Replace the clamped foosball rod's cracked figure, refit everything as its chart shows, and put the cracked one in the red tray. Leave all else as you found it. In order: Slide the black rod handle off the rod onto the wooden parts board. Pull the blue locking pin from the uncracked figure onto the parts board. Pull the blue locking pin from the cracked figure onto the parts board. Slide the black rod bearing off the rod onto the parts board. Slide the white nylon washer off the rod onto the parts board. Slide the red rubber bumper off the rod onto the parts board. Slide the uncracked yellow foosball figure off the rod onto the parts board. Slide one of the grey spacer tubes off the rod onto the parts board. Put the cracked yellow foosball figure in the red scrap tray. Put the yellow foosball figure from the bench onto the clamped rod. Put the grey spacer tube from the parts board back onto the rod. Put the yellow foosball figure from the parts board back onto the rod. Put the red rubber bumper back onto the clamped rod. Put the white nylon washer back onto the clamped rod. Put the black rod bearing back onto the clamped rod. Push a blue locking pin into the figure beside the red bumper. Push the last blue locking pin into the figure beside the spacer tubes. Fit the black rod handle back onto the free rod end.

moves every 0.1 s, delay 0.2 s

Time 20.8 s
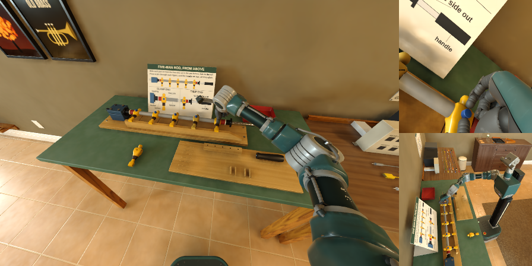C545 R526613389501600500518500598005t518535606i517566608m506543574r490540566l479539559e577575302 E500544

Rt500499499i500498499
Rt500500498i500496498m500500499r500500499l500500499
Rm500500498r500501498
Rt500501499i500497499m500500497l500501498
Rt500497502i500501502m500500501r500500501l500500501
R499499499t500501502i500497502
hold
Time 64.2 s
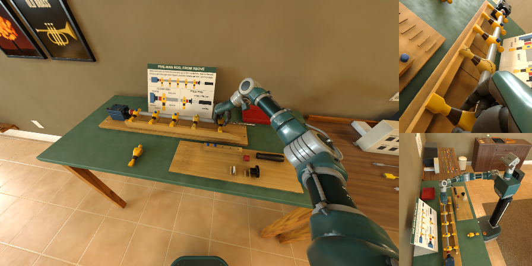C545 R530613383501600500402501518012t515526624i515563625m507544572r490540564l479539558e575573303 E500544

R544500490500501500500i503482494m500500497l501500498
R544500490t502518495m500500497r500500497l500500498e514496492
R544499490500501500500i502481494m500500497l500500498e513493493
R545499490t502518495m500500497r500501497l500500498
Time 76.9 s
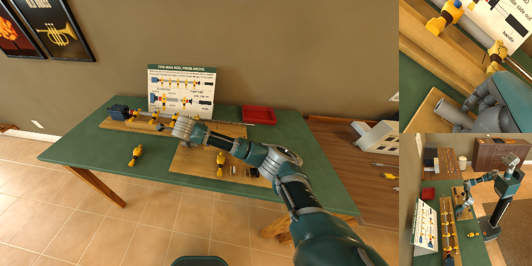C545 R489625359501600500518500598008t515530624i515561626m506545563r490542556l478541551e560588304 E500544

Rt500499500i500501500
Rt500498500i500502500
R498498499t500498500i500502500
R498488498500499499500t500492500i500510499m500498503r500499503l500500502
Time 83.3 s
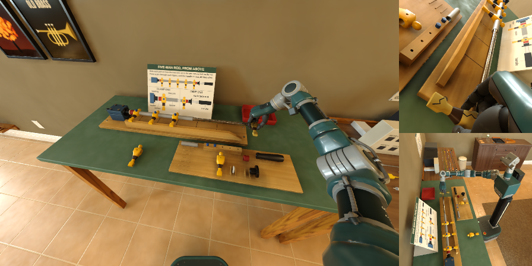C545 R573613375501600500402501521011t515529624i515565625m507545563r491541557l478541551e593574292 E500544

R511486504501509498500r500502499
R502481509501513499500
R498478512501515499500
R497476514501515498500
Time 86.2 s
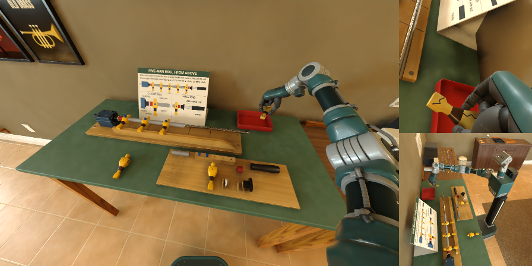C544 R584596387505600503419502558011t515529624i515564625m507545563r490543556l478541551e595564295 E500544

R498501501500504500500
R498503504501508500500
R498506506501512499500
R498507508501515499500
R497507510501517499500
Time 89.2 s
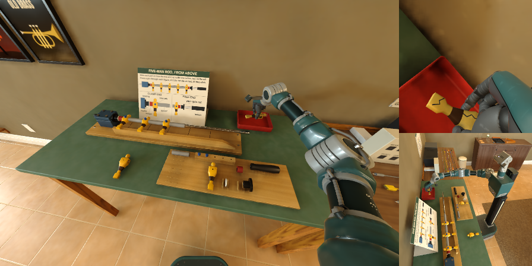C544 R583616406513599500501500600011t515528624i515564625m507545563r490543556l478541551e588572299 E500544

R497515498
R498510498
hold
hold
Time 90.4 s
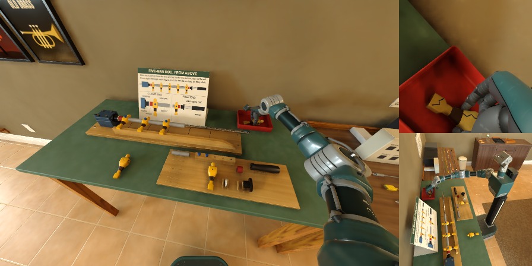C544 R582626405510599504501496600014t514526624i515566625m507545563r490543556l478541551e590577297 E500544

R496475498500499499500t501491500i500510500m500498507r500497504l500499503
R486468493500496498500i500508500m500498507r500498506l501498506
R473467488500493498500m500500506e507489498
R462473483500490499500t500498500m500500505l500500503e507491498
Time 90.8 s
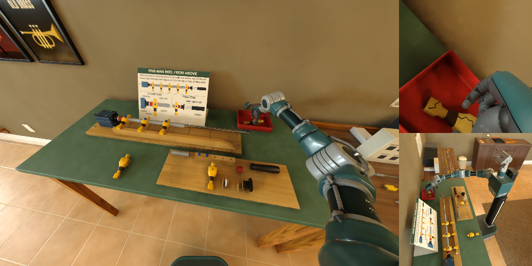C544 R582621405510599504501496600024t515520624i515574626m507544566r490541559l478541553e590575297 E500544

R454481480499488500500r500500502l500500502e504496498
R451484479499487500500r500500502l500500502e501498500
R451485479499487500500r500500502e499499501
R451485478499487500500r500500502e497498503
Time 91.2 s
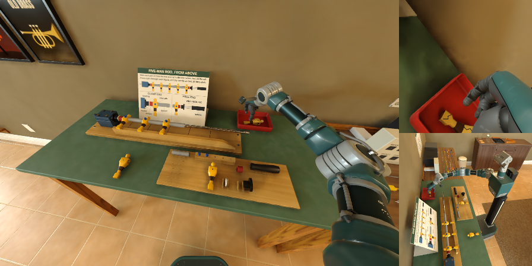C544 R567610399512599506487496599029t515516624i515577625m507543573r490540563l478540558e594572295 E500544

R451485478499487500500
R451484479499487500500
R451485479499487500500
R453485480499488500500
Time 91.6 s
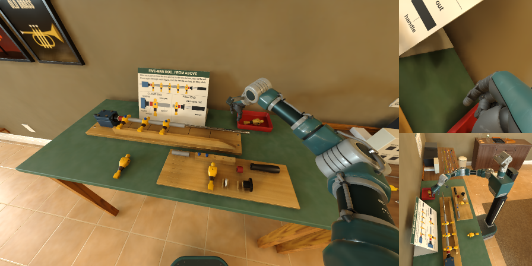C544 R546603390511599507468497595029t515516624i515577625m507543574r490540565l479539559e593571296 E500544

R457487482499489500500
R468490486499492500500
R479493490500494501500
R490496495500497501500e498497502
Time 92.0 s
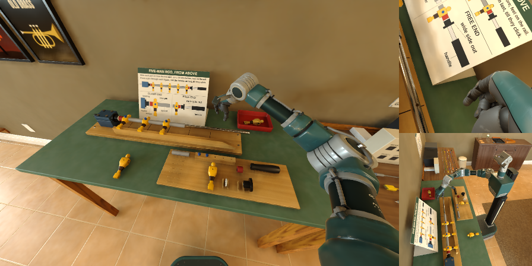C544 R526597382510599508451498587029t515516624i515577625m507543574r490540566l479540559e589570300 E500544

R496498498
R499499499
hold
hold
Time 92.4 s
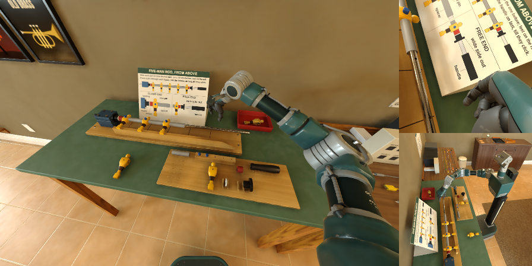C544 R520595380509599508446498584029t515516624i515577625m507543574r490540566l479540559e587569301 E500544

hold
R499500499
hold
R499500499
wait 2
B499501500
B493507500
B483518501
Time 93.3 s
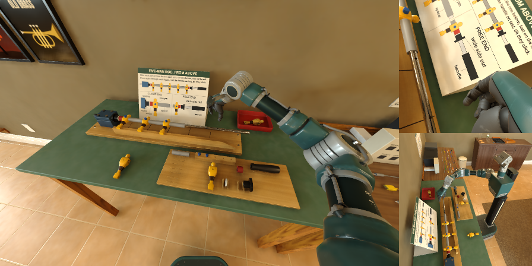C544 R520596380509599508447498584029t515516624i515577625m507543574r490540566l479540559e587569301 E500544

B475528501
B473530501
B479524501
B490512500
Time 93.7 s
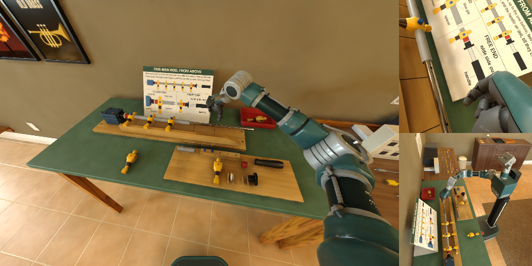C544 R520595379509599508446498584029t515516624i515577625m507543574r490540566l479540559e588569302 E500544

hold
hold
hold
hold
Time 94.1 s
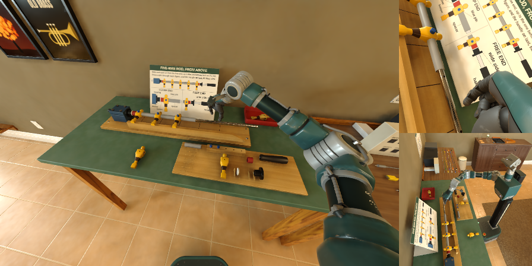C544 R521596380509599507447498585029t515516624i515577625m507543574r490540566l479540559e587569300 E500544

hold
hold
hold
hold
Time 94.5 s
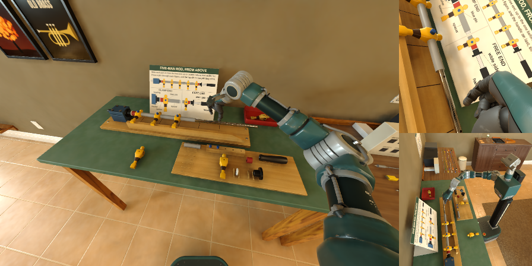C544 R520596380509599508447498584029t515516624i515577625m507543574r490540566l479540559e587569301 E500544

hold
R488502494500497500500
R475504489500494500500
R462507484500490500500
R454509481500488499500
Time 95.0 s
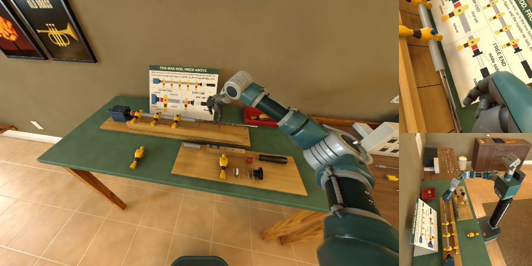C544 R519596379509599508445498584029t515516624i515577625m507543574r490540566l479540559e586569301 E500544

R450510478499487499500
R450510478499487500500
R450510478500486500500e476505510
R449510478500486500500e474504510
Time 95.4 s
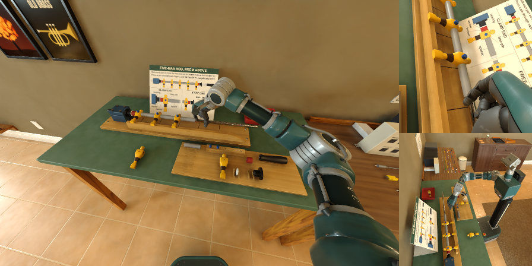C544 R500600372508599509432499573029t515516624i515577625m507543574r490540566l479540559e579572305 E500544

R449509478499487501500e472505509
R449511478499487500500
R449511479500486500500
R450510479500486500500
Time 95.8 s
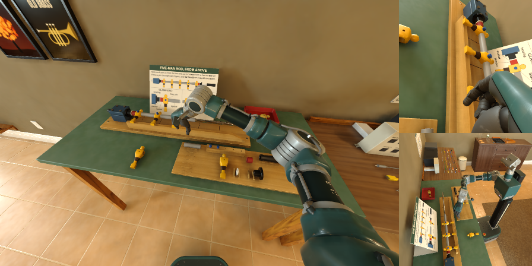C544 R479605362506599509418500558029t515516624i515577625m507543574r490540566l479540559e567574309 E500544

R450510478500487500500
R449510478500487500500
R449511478499486500500
R451511479499486500500
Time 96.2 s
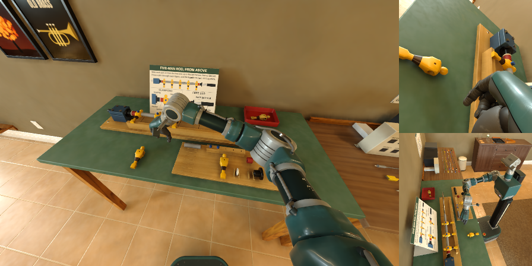C544 R457609354505599510408501540029t515516624i515577625m507543574r490540566l479540559e552577312 E500544

R454513480500488501500e464496500
R460516482500490501500e471487501
R476518489500494500500e482488501
R490517495500497500500e493494500
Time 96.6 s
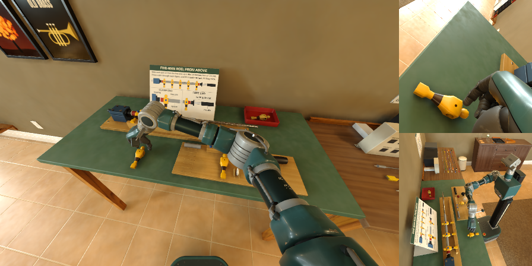C544 R436615345503600509402501520029t515516624i515577625m507543574r490540566l479540559e535577312 E500544

R498511499e499497500
hold
hold
hold
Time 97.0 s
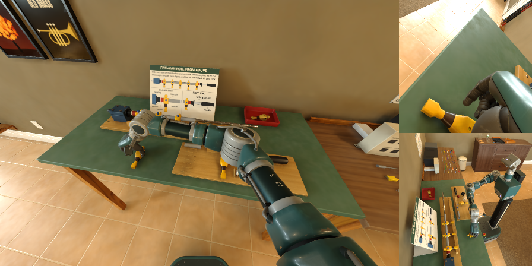C544 R429622342503600509401502514029t515516624i515577625m507543574r490540566l479540559e530574313 E500544

hold
hold
R501500499
hold
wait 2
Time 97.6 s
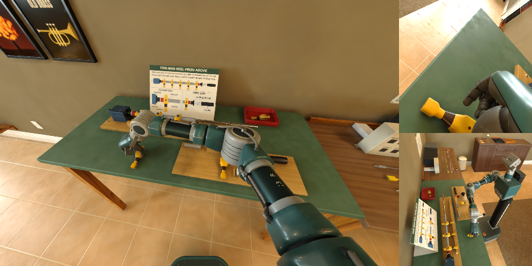C544 R429622342503600509401501514029t515516624i515577625m507543574r490540566l479540559e530574313 E500544

R500505500t500505500i500495500
R500511501501500501500
R500513500i500495500
R501510500t500504500i500495500
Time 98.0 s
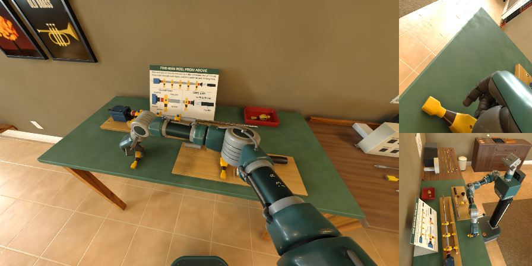C544 R429624343502600509401501514026t515518624i515575626m507543574r490540566l479540559e530574313 E500544

R500506500i500495500
Rt500503500i500495500
Rt500504500i500494500
Rt500504500i500494500
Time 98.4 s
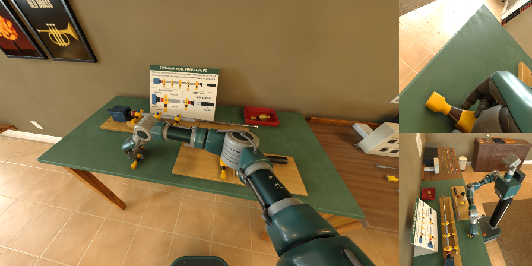C544 R429628343502600510401500514019t515522624i515569626m507543574r490540566l479540559e530577312 E500544

Rt500504500i500494500
Rt500501500i500497499
Rt500507498i501492497m499500499r500500499
R500497499t501514496i502486495m500500497r500500497l500500497
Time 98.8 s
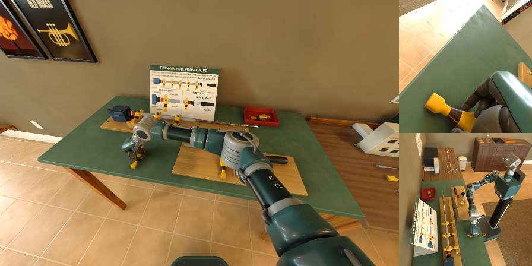C544 R429627343502600510401500514014t515525625i515564626m507543574r490540566l479540559e530577312 E500544

R500488499t502519495i503483495l501500497
R501476499i503484495m500500497r500500497e502485504
R505466499t501519495i503483494m500500497r500500497l501501498e506471507
R512462499499500500500i502482494m500500497l500500498e512470507
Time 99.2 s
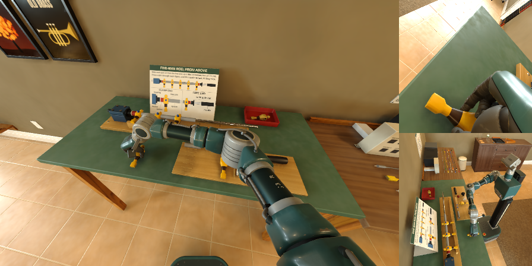C544 R429624343502600510401500514012t515526624i516562625m507543571r490540563l479540557e530576312 E500544

R527471500t502519494i503481493m500500497r500500497l500500498e526481505
R542485502499501500500t502520494m500500497l500500498
R550494503m500500497r500501497l500501498
R552498503498500500500i502481493m500500497l500501498
